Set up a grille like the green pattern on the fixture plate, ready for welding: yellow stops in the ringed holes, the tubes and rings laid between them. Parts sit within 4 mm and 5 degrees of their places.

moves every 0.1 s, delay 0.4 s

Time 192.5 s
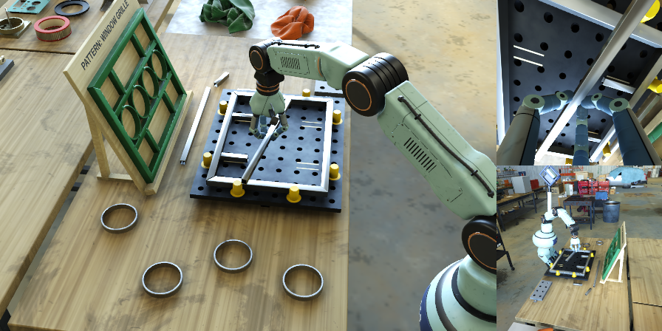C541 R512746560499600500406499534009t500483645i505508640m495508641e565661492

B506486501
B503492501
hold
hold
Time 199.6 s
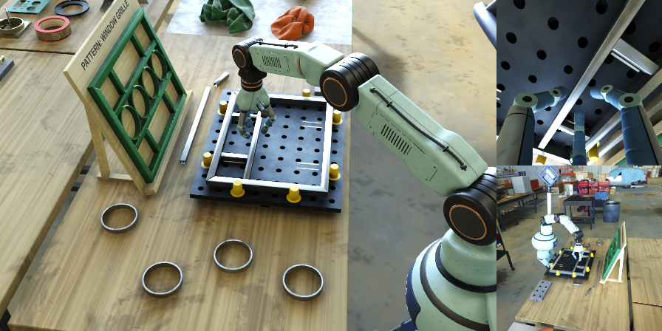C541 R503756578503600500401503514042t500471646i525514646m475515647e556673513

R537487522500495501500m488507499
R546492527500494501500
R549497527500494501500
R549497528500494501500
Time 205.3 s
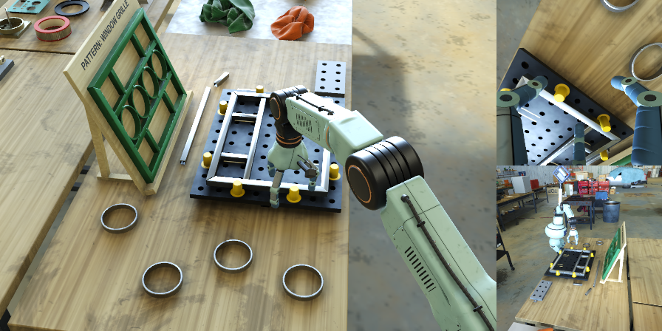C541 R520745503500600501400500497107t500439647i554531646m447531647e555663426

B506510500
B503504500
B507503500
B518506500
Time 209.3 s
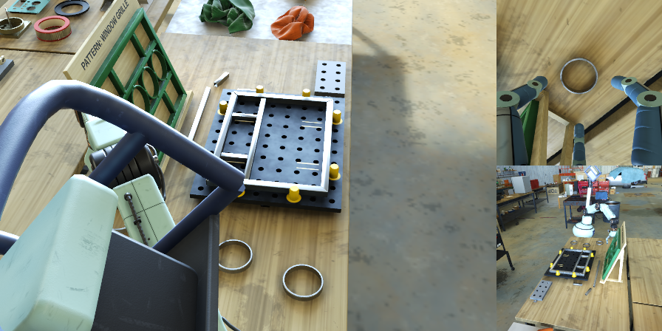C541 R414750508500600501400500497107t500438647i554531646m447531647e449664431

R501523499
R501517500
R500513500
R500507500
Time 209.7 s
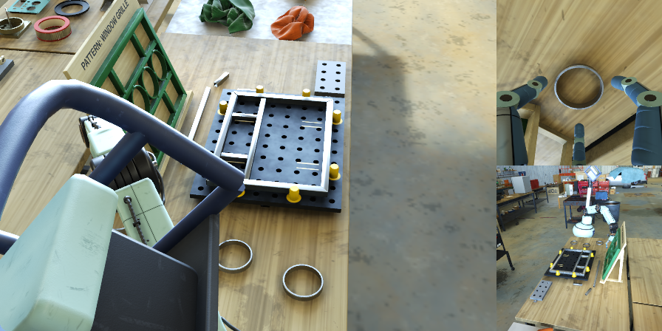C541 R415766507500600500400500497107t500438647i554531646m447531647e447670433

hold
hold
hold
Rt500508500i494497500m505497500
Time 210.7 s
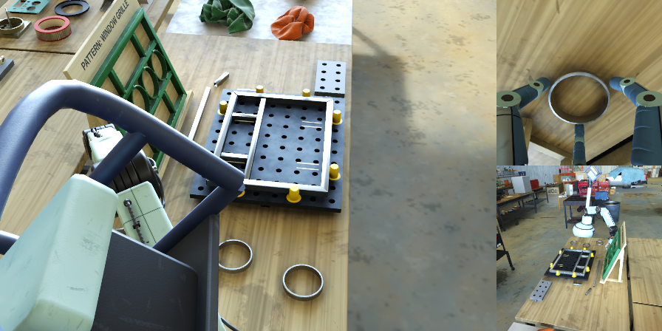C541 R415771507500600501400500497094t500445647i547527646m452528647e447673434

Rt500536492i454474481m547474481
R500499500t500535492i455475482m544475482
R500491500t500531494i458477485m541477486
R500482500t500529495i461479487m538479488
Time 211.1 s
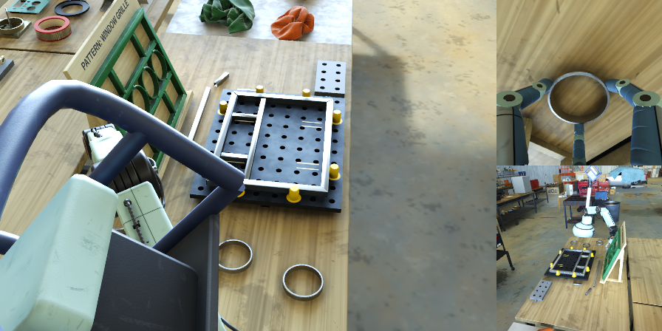C541 R415771507500600501400500497088t500446647i545525646m455525646e447673434

R500471500t500526496i463480489m536480489
R499463499t500525496i465481490m535481490
R495458492500499500500t500524496i466481490m534481490
R490460482i466482491m533482491
R481471467499497500500i467482491
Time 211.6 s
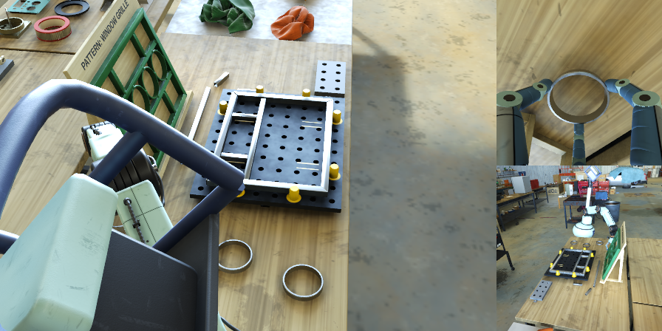C541 R415768507500600501400500497088t500447646i545525646m455525646e447671434

R474482456499496500500t500524497
R473490454500496500500
R476494458500496500500
R482497469
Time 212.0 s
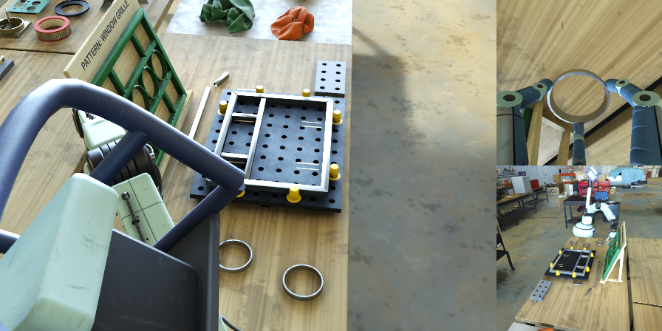C541 R412750501500600501400500495088t500447646i545525646m455525646e447656426

R489498481499498500500
R495499492
R498499498
R500500500
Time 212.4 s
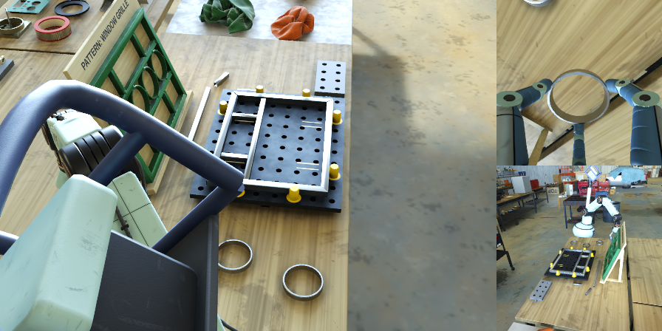C541 R401746483500600501401500489088t500446647i545525646m455525646e442646415

Ri466481490m534481491
B499500500
B493502500
B482506500
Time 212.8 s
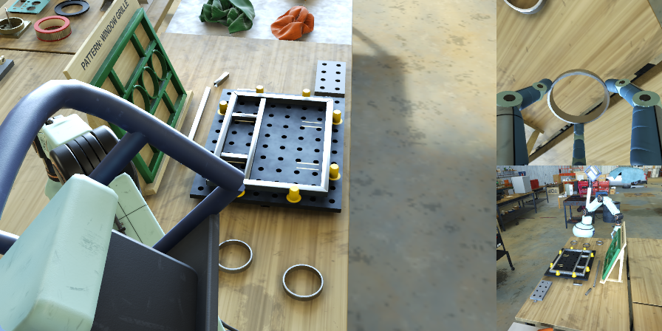C541 R399745479500600500401500488088t500446647i545525646m455525646e442645413

B469510500
B457513500
B448516500
B444517501
Rt500525496 B440518501
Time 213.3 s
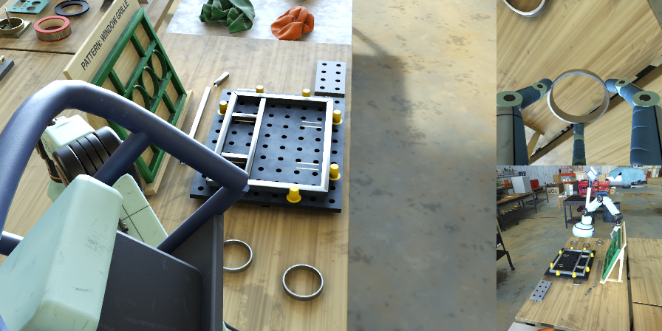C541 R401746478500600500401500488088t500446647i545525646m455525646e445645412

B442518500
B446517500
B452515500
B462512500
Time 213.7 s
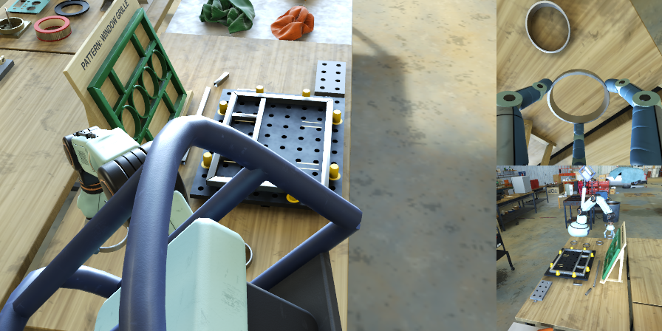C541 R425746467500600500401500488088t500446647i545525646m455525646e471645400

B473509500
B486504500
B493500500
B488495500
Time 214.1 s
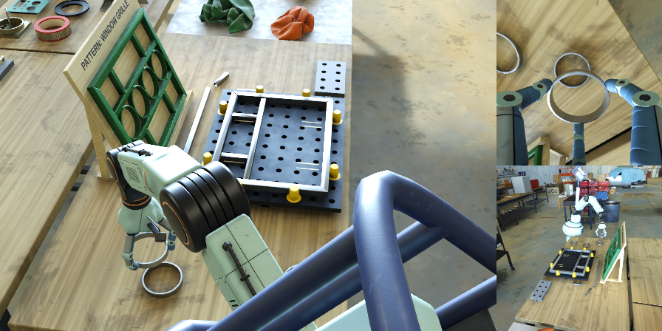C541 R445745457499600500401499488088t500446646i545525646m455525646e487645392

B474490500
B460486500
B450483500
B445482499
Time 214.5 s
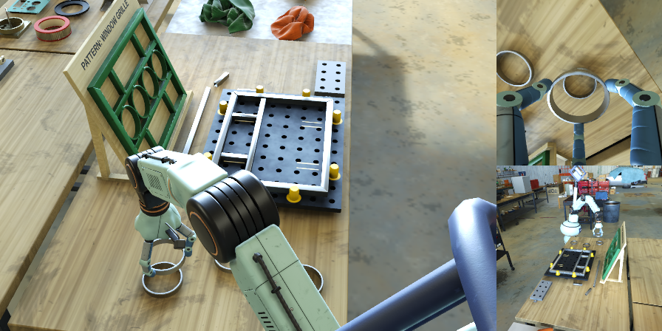C541 R452746454500600500401500488088t500446646i545525646m455525646e497645389

B445482499
B448482499
B455485500
B466489500
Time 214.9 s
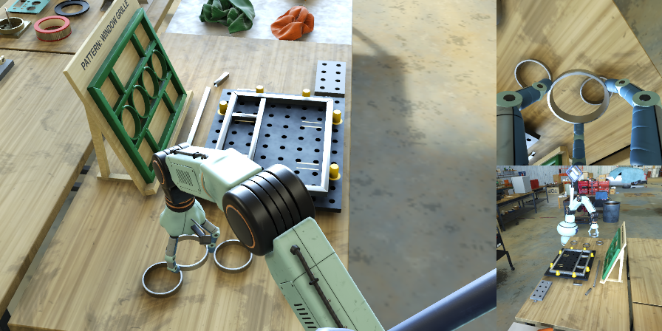C541 R472745458499600500401499488088t500446646i545525646m455525646e517645393

B480493500
B493496500
B497495500
B493489500
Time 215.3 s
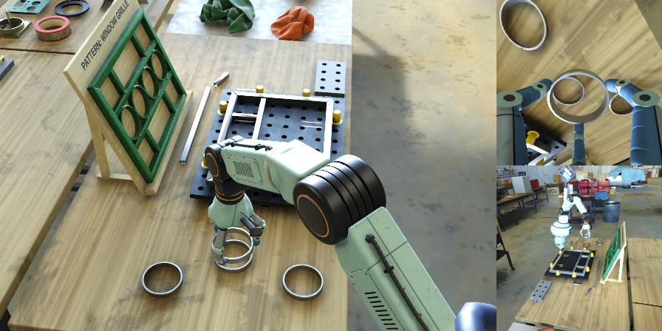C541 R493745462499600500401499488088t500446646i545525646m455525646e535645396

B486481500
B480474500
B477470500
B475468500
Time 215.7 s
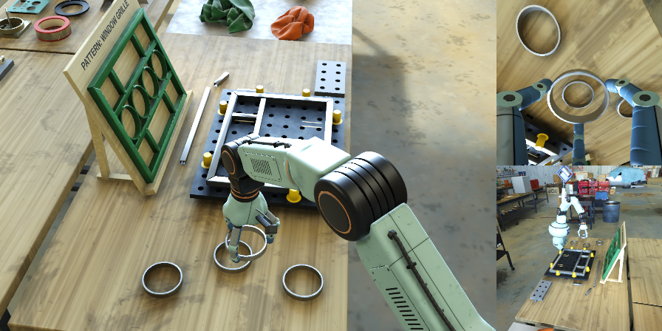C541 R498746463500600500401500488088t500446646i545525646m455525646e542645399

B475467500
B476468500
B478471500
B482476499
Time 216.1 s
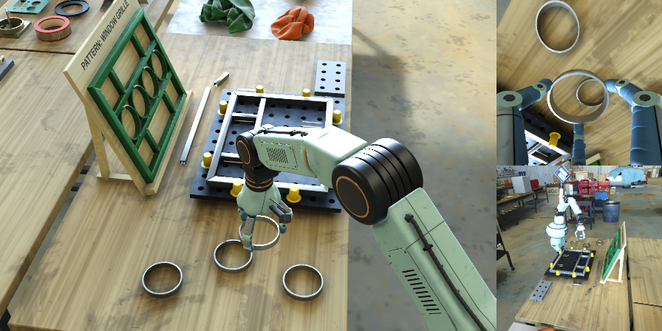C541 R508745474500600500401500488088t500446646i545525646m455525646e553645410

B486482499
B492490500
B497496501
B499496500
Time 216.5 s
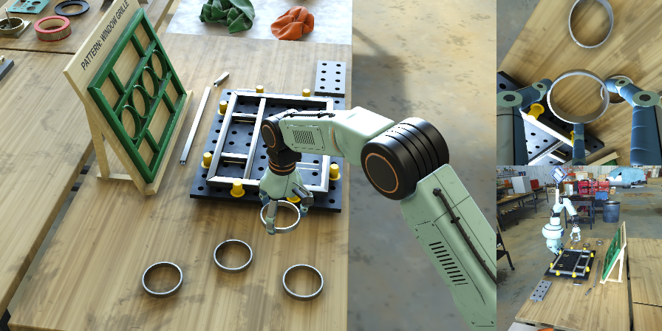C541 R521746486499600500401499488088t500446646i545525646m455525646e564645421

B499490500
B497483500
B495477500
B494472500
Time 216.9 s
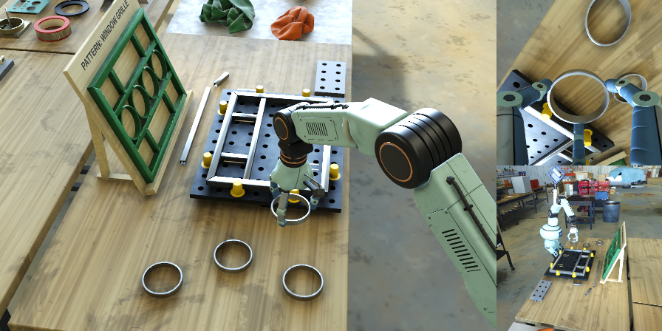C541 R524745489499600500401499488088t500446646i545525646m455525646e567645424

B494468500
B493466500
B493466500
B493466500
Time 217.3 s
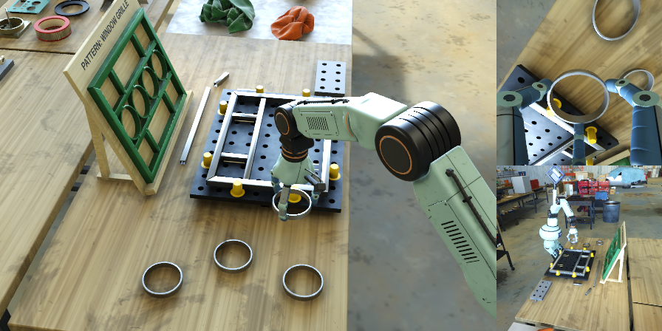C541 R527745497500600500401500488088t500446646i545525646m455525646e570645432

B494468500
B494471500
B495476500
B496481500
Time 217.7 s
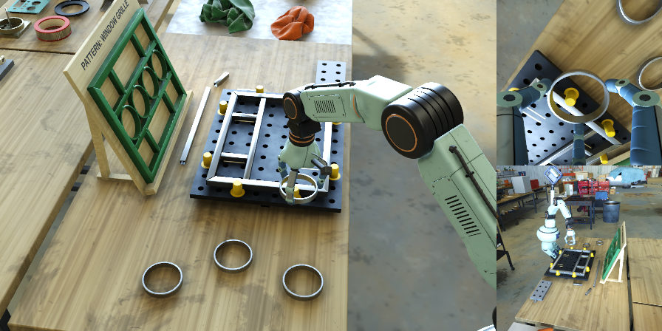C541 R532746511499600500401500488088t500446646i545525646m455525646e575645447

B498487500
hold
B500498500
B501496500
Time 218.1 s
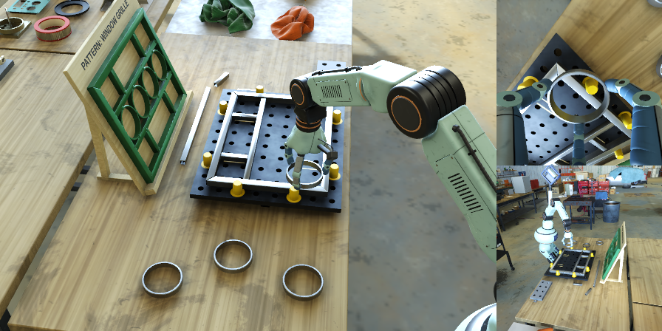C541 R536746522500600500401499488088t500446646i545525646m455525646e578645455

B502492500
B503488500
B504484500
B505481500
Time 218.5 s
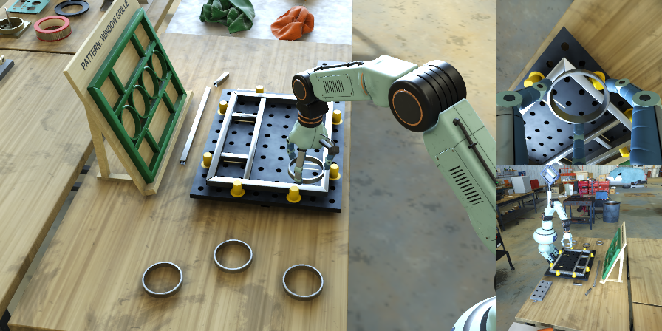C541 R537745525500600500401500488088t500446646i545525646m455525646e579645459

B506477500
B507474500
B508472501
B508470501
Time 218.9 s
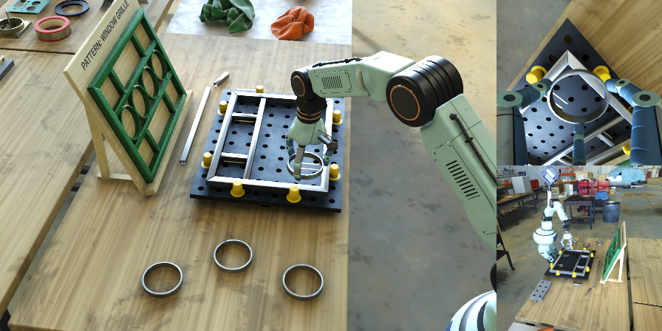C541 R536745531500600500401500488088t500446646i545525646m455525646e579645466

B508468500
B509465500
B510463500
B510462500
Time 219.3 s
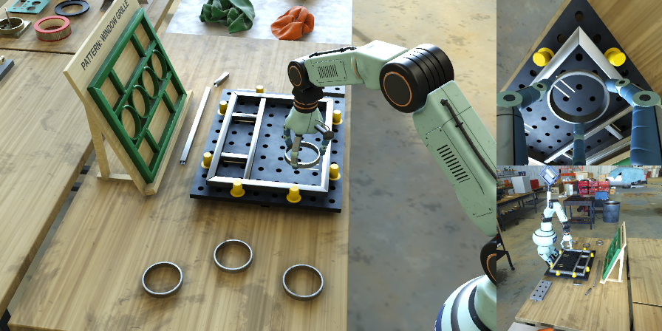C541 R534746542500600500401500488088t500446646i545525646m455525646e577645478

B510461500
B510461501
B511461501
B510463500
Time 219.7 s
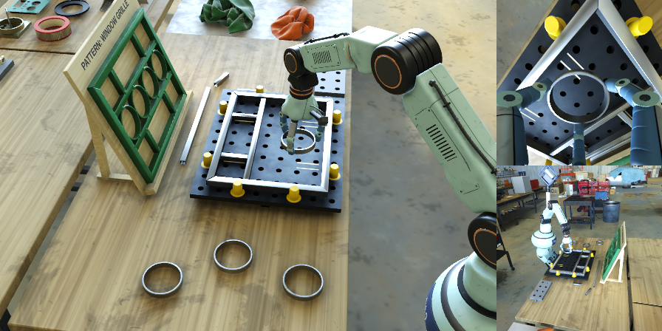C541 R533745558500600500401500488088t500446646i545525646m455525646e576645494

B510463500
B509465500
Rm533480490 B509466501
B509468501
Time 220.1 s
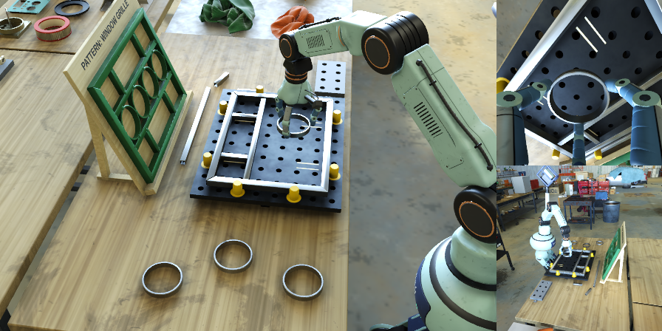C541 R531745576499600500401500488088t500446646i545525646m455525646e573645512

B508469500
B507472500
B507476500
B506479500
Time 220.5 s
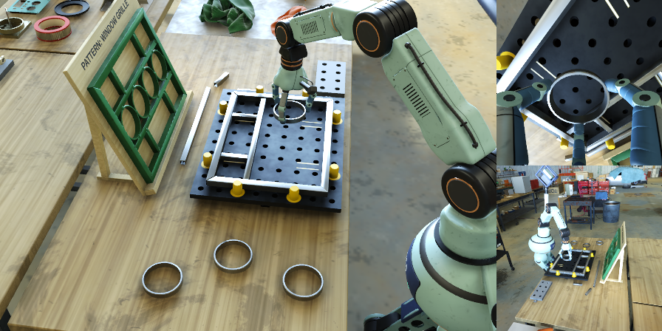C541 R529745591499600500401500488088t500446646i545525646m455525646e572645527

B505482500
B504485500
Ri467480490m534481491 B503489500
B502493500
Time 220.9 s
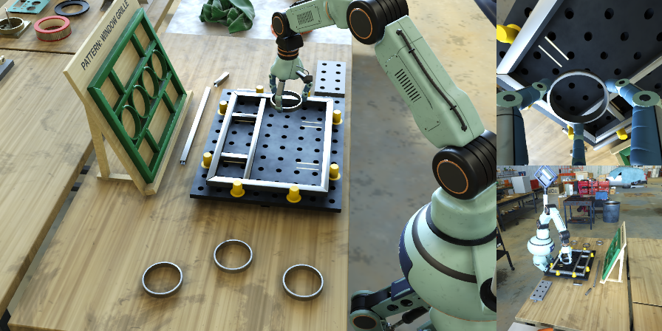C541 R527746603499600500401499488088t500446646i545525646m455525646e570645539

hold
hold
hold
hold
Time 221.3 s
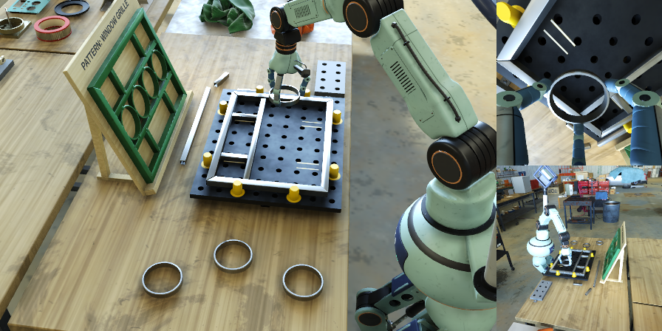C541 R527746609500600500401500488088t500446646i545525646m455525646e570645544

hold
R498505500
R497510500
R497516500
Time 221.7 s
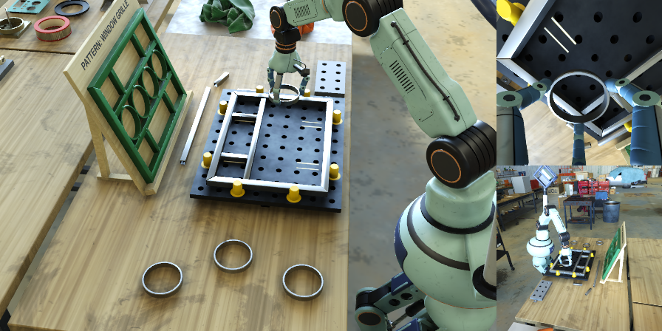C541 R526745609500600500401500488088t500446646i545525646m455525646e569645544

R498519500
R499517500
R500512500
hold
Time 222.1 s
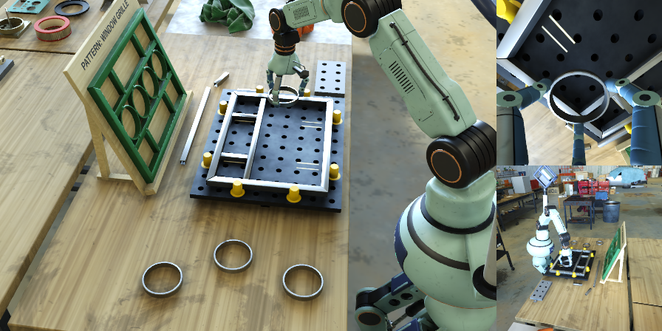C541 R526748610500600500401500488088t500446646i545525646m455525646e569647544

R500501500
hold
R500500500
hold
